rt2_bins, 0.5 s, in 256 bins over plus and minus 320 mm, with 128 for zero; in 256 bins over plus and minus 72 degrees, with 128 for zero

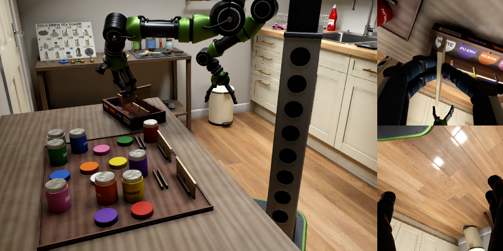R 246 -268 771, -2 -16 -99, 100 -1 -2, 126, tips 0 -75 146, 12 74 147, -12 74 147. L 442 291 958, -21 -18 -96, 91 -40 -12, 0, tips 0 8 143, 12 -8 145, -12 -8 145. Base. Camera -155 1281 1308, 32 -86 -39, -94 -35 0

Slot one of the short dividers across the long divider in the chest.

0 128 128 128 128 128 128 0 128 128 128 128 128 128 128 128 128 131 119 119 127 128 116 254 128 128 128 128 128 128 128 128 128 128 128 128
